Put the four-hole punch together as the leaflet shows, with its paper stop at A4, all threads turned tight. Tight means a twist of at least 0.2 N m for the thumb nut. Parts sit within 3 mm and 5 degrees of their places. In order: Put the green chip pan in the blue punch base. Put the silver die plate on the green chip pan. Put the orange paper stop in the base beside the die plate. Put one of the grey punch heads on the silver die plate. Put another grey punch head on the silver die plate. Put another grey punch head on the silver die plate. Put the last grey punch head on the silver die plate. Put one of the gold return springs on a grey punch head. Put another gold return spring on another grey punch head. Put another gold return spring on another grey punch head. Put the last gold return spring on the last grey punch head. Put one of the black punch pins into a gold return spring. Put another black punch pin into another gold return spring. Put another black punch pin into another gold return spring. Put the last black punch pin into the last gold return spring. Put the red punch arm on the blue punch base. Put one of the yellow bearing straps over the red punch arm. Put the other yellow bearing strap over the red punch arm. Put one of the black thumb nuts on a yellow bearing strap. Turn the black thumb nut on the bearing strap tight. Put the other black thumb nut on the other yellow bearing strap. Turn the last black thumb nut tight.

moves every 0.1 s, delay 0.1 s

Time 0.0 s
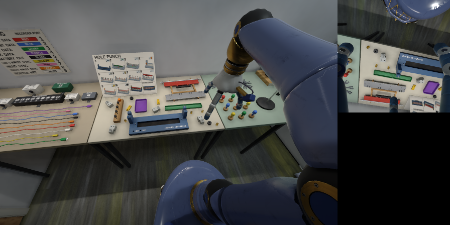C553 R546587329500600500401500517142t500418647i571541647m429541647e541529248

hold
R500498500
R500492500e500493500
R500485500e500484500
R500479500e500478500
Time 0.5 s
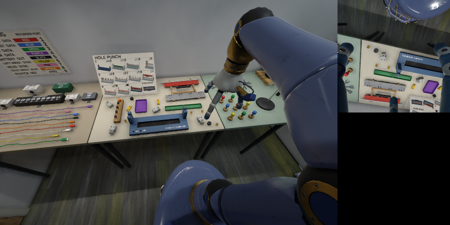C553 R546587329500600500401500517142t500418647i571541647m429541647e541529248

R500474500e500478500
R500474500e500479500
R500476500e500479500
R500479500e500479500
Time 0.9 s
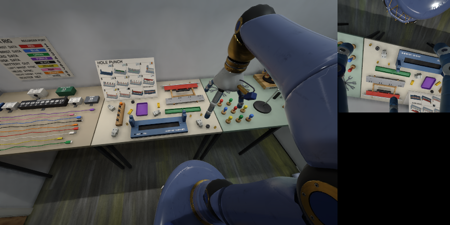C553 R546585329500600500401500517142t500418647i571541647m429541647e541530248

R500480500e500479500
R500479500e500479500
R500479500e500479500
R500480500e500479500
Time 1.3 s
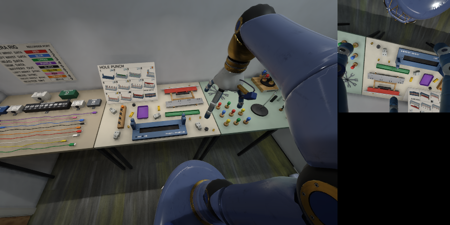C553 R546585329500600500401500517142t500418647i571541647m429541647e541529248

R501480500e500479500
R501481500e500479500
R500486500e500480500
R500493500e500488500
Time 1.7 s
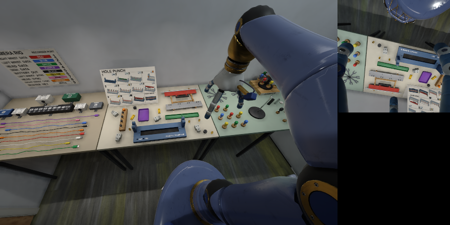C553 R546587329500600500401500517142t500418647i571541647m429541647e541529248

hold
hold
hold
hold
B501502501
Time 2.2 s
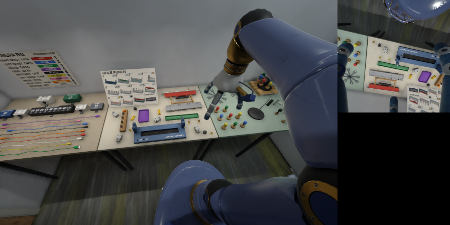C553 R546587329500600500401500517142t500418647i571541647m429541647e541529248

B503509507
B506520516
R497500501 B510531525
B513542532
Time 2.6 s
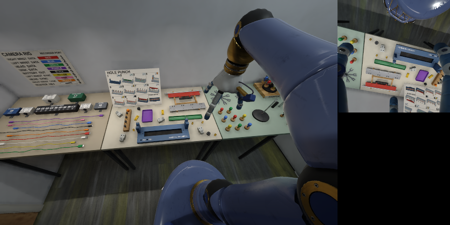C553 R546587330500600500401500517142t500418647i571541647m429541647e541529248

B514550538
B515554542
B516556544
B516556544
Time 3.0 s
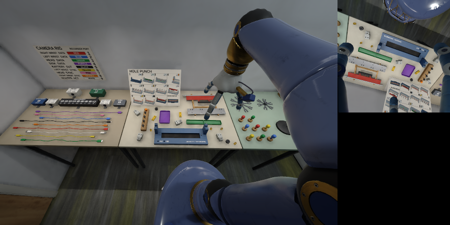C553 R546587329500600500401500517142t500418647i571541647m429541647e541529248

B516553541
B514547536
B511538529
B508526521
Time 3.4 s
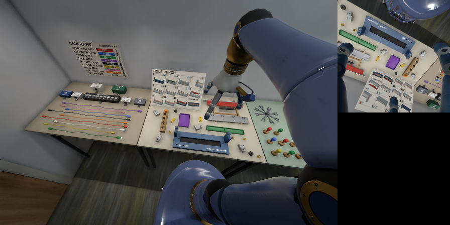C553 R546587329500600500401500517142t500418647i571541647m429541647e543529247

B505515512
hold
hold
hold
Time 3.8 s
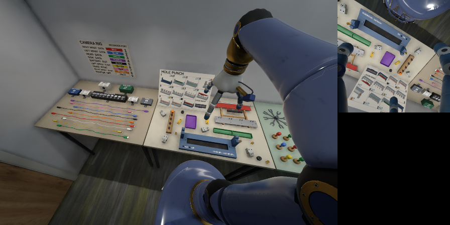C553 R546587329500600500401500517142t500418647i571541647m429541647e541529248

R505506502500506500500t500505500i495497500m505497500
R511515505500513500500t500511500i491495500m509495500
R523528509500524500500t500511500i490494500m510494500
R532539513500534500500t500509499i491495499m509495499
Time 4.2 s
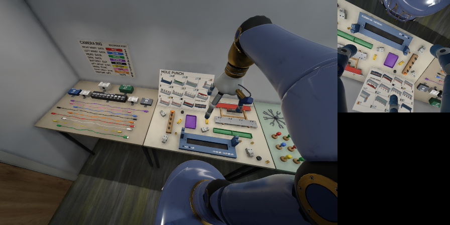C553 R551594332500600500407500536127t500428647i562536647m438536647e541529251

R538547516500541500500t500507500i491495500m509495500
R541550517500544499500t500505500i490495500m510494500
R542551516501545499500t500506500i490494500m510494500
R542552516501546499500t500507500i490494500m510494500
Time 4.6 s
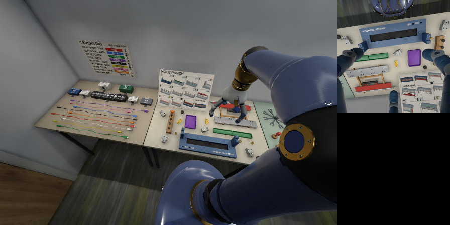C553 R570617339499600499453500588101t500438647i549528647m451528647e545530264

R542552517501546499500t500508500i490494500m510494500
R542552518501546499500t500508500i490494500m510494500
R542551517501546499500t500508500i490494500m510494500
R542551516501546499500t500508500i490494500m511494500
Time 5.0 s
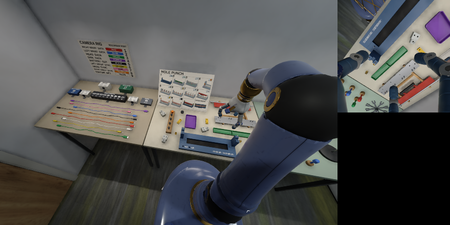C553 R588640346499600499519501598076t500448647i537521647m463521647e552535283

R543552517501546498500t500509500i489494500m511494500
R543552518501546498500t500511500i489494500m511494500
R542552517501545499500t500512500i489494500m511494500
R540551516501543499500t500512500i489494500m511494500
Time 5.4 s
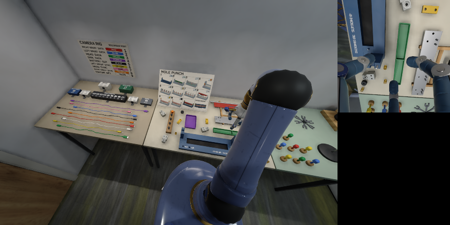C553 R604659353499600499571502570051t500459647i526515647m474515647e562548303

R534549514501537498500t500512500i489494500m511494500
R526544511501529498500t500512500i495497500m505497500
R516533507502517499500t500512500i495497500m504497500
R507520503502507499500t500510500i498499499m502499499
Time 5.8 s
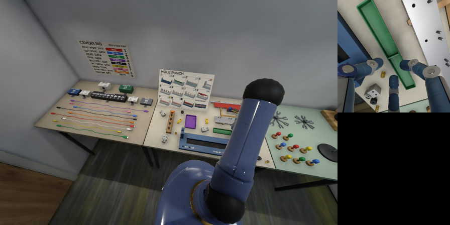C553 R615679357499600499594501534025t500476647i516510647m483510647e569563315

R501509501501502499500t500507497i488493495m512493495
Rt500502500i499499500m501499500
Rt500503499i497498499m503498499
Rt500511496i490494494m510494494
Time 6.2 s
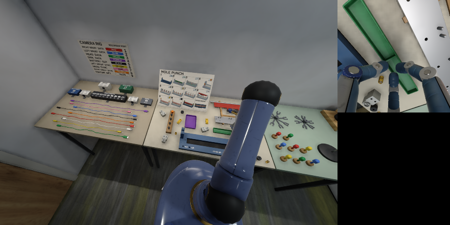C553 R615680357500600500594500533013t500482646i511507645m489506645e569564316

Rt500502501i503502501m497502501
Rt500498502
hold
hold
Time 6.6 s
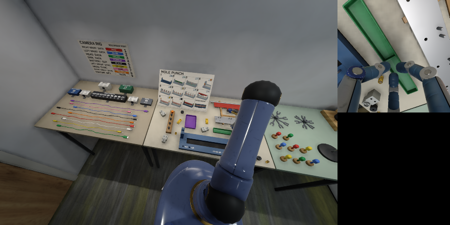C553 R615680357500600500594500533016t500483646i514508646m486508646e569564316

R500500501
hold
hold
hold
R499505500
